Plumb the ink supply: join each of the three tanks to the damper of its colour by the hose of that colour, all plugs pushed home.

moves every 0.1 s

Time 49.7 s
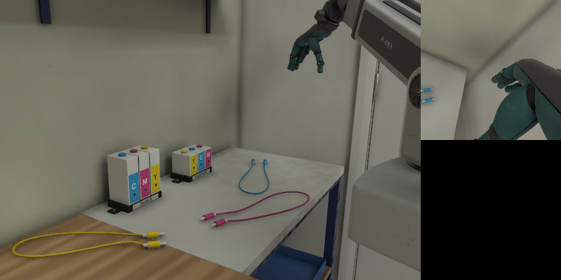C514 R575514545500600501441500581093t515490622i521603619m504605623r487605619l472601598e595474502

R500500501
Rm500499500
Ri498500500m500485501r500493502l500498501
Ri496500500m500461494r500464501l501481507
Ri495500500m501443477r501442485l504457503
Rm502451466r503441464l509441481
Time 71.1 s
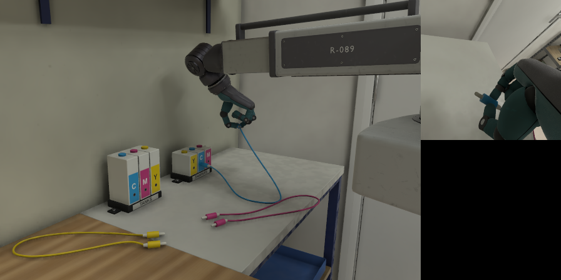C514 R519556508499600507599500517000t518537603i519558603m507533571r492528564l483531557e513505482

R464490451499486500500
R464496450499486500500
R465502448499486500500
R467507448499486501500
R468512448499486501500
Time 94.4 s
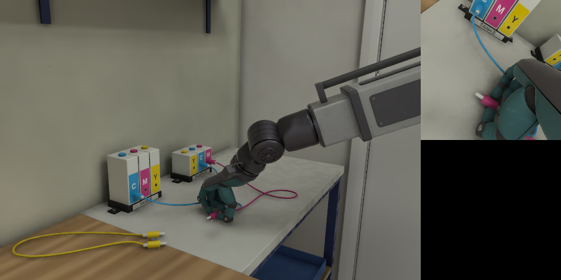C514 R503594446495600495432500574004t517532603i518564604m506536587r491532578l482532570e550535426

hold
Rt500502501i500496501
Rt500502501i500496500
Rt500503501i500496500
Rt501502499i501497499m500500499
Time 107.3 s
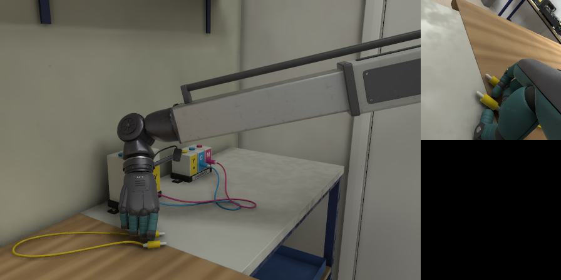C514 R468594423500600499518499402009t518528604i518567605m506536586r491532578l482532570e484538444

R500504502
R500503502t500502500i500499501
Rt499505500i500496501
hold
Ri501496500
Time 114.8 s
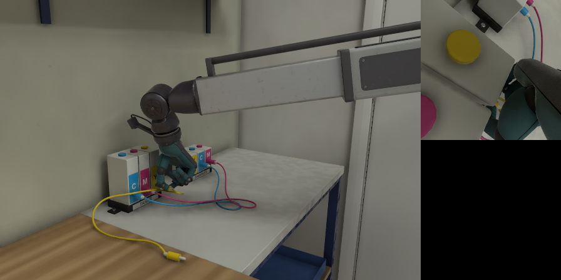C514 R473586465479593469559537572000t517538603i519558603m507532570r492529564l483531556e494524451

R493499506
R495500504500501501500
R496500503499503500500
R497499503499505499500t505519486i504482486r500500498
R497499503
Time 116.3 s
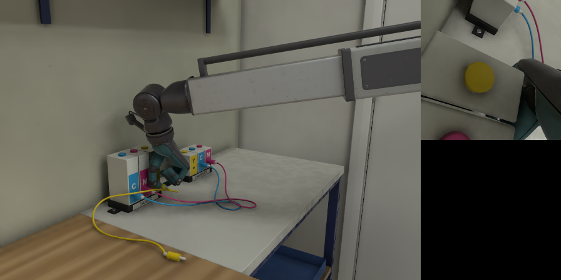C514 R469585468469593480570537561000t514538603i519558603m507532570r492529564l483531556e491525451

R493499507504503504500t506519486
hold
hold
hold
R500499502502494502500
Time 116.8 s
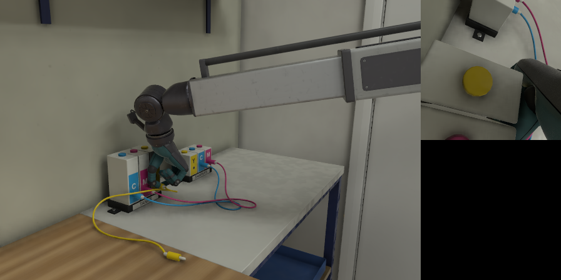C514 R468585469465592485571537560000t513538604i519558603m507532570r492529564l483531556e492525450

R502499500503488504500
R503499499502489504500
R504499499501493502500
R503499500501496501500
hold
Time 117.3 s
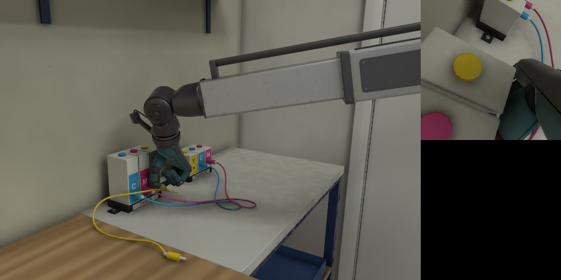C514 R468585469463591483559537572000t516537604i519558603m507532570r492529564l483531556e497525448

hold
hold
R499499502499503499500
R497499503499504498500t502516489i503487491
R498499502499503499500t501506497i501495498r500500499
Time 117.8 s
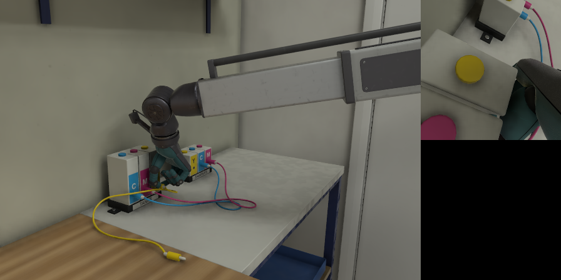C514 R468585469464592483561537570000t515538604i519557603m507532570r492529564l483531556e496525448

R500499501t501499500i500501500r500500499
R502494500t502499500r499500500
R504488500500498500500t502499499r499500500
R507481499500494500500t501498500i500501500r500500499
R509478497501488499500t500496500i499503501m500500504r500500503l500500502
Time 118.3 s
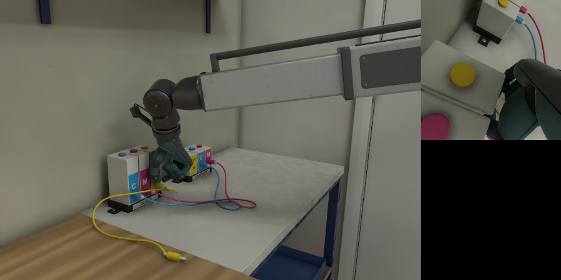C514 R469580468464592482559537572000t517536604i519559603m507533570r492529564l483531556e498521448

R510480495502480498500t501494500i499506502m500501507r500501506l500500508
R509484492502473498500t501493501i499507501m500502512l500500510
R509489489502469498500t501496500i499505501m500502507l500500505
R509493486503467498500m500502505r499501503l500500505
R509496482504466499500m500501503r499501503l500500505
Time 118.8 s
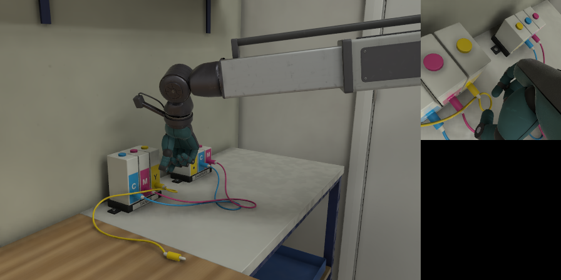C514 R474573463478594472524533592007t518528605i518567605m507534581r492530571l482531564e508514443

R509498479503466500500m499501503r500501503
R510499477503465500500m499501503r500501503l500501502
R510499475504466500500m500501503l500501502
R509500472504466501500r500500502
R507501471503466501500m500501502l500501502
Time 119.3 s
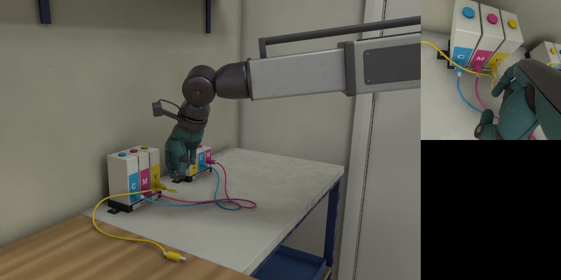C514 R480572449499596473457524587008t518528604i518567605m507536585r492531577l482532569e520514434

R506502470502465501500
R505502470502466502500
R504503469502466503500
R503504469502466503500
R501504470501465503500
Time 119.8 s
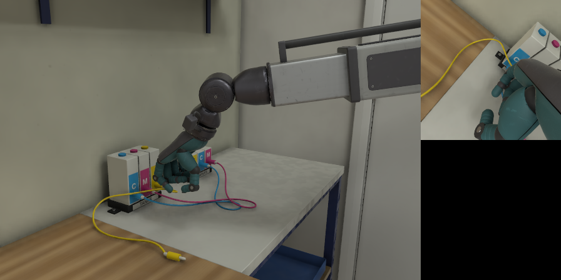C514 R483574432511598483412518545009t518528604i518567605m506536586r492531578l481532570e528516427

R500504471501465503500
R498505472500466504500
R497506472499466504500
R497506474499466504500
R496506477499466504500
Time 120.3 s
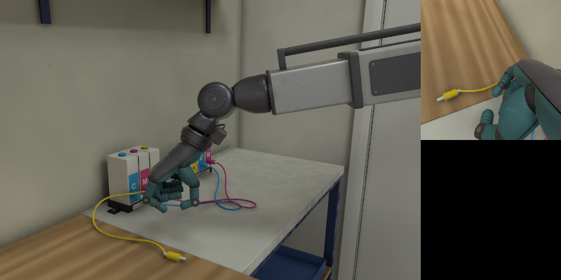C514 R481577416512599494402511483009t518528604i518567605m506536586r492531578l481532570e527520425

R496507479498465503500
R495508481497465503500
R496508484497465503500
R497508487497466503500
R498508491496470502500
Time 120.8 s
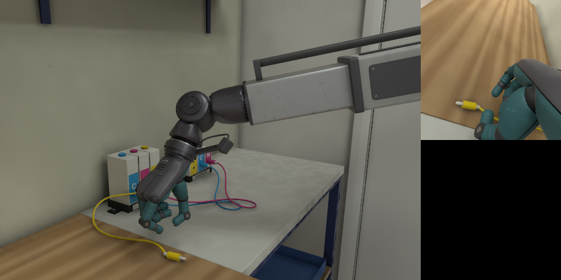C514 R479581407509600499428505431009t518528604i518567605m506536586r492531578l481532570e516525426

R499508495496474502500
R500506498497481501500
R500504500498488500500
hold
R500500501
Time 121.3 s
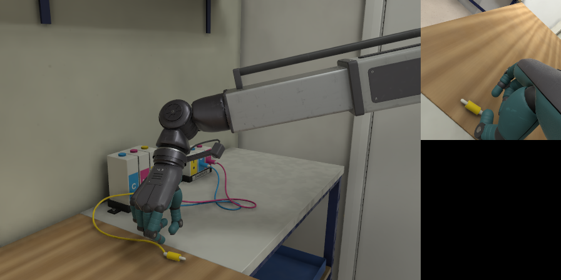C514 R479584404506600497458500409009t518528604i518567605m506536586r492531578l481532570e508529429

hold
hold
R501501501
R503505500500499500500
R504511500
R505518500
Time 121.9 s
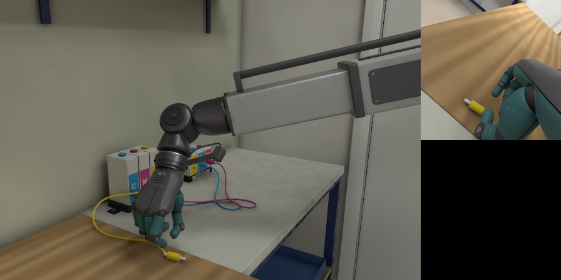C514 R480586404507600497458500409009t518528604i518567605m506536586r492531578l481532570e509531428

R504520500
R502517501
R501511501
R500506501
R500503501
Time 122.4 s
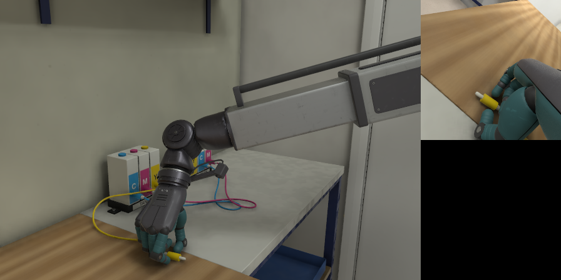C514 R481594404507600497458500409008t518528604i518567605m506536586r492531578l481532570e510537428

R501503502i500501501
Rt500504500i500498501
Rt500505500i500496500
hold
Ri501496500
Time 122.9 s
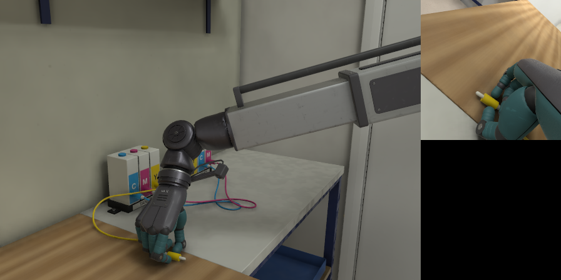C514 R481594404507600497458500409003t518532604i518563604m506536587r492531578l481532570e510538428

R500503501i500496500
Rt500502500i500496500
R500502501t500503501i500496500
Rt500503501i501496500
Rt500502499i500497499l501500500
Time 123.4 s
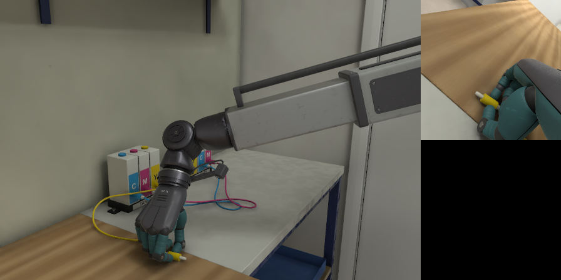C514 R481594404507600497458500409000t518535604i519559604m506536587r492531578l481532570e510538428

R500503501t501511494i502490494m500498496r500499496l501499497
Rt502518489i504484488l502499496
Rt502519488i504483487m500498496r500499496
Rt502520489i504482487m500498496r500499496l502500496
Rm500498496r500499496l502500496
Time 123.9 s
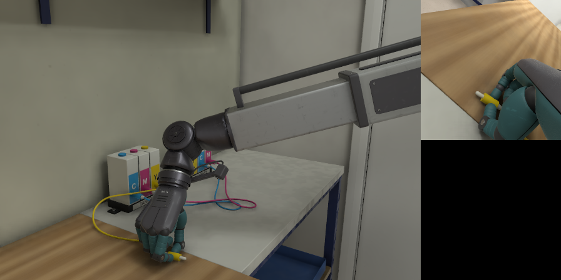C514 R481595404507600497458500409000t518537602i519558602m506534581r492530573l483531565e510538428

Rm500499496r500499496l501499496
Rt503519488m500499496r500499496l501499496
Rm500499496r500499496l500499496
R500498501m500499496r500499496
R501490502m500499496r500499496l500501498
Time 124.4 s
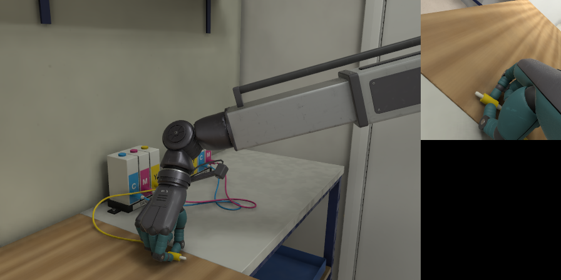C514 R481594404507600497458500409000t518537603i519558603m507532575r492528567l483530559e510537428

R502479505500502500500
R503469508500506500500t503520486i504481486m500500497r500500497l500501499
R504464512499512500500
R506465517499518500500
R507470520500525500500m500501498r499501498l501500500
